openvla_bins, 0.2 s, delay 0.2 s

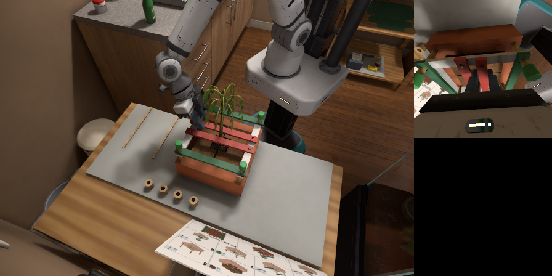R -16 -53 805, 41 65 64, 37 -76 53, 21. Camera 797, -1 -57 -82

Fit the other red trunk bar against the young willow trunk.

128 129 129 130 127 129 73
